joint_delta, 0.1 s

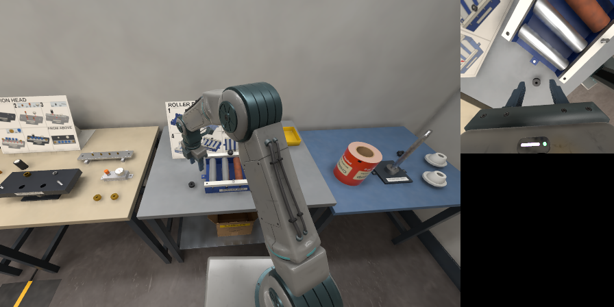R joints -24 38 12 93 -9 50 82, 529 294 125, 0 1 -100, -69 -73 -1, 50. Torso joints 532. Base. Camera 4 150 726, 70 0 -71, -1 -100 0

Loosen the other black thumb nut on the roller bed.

R501501447484540508695500
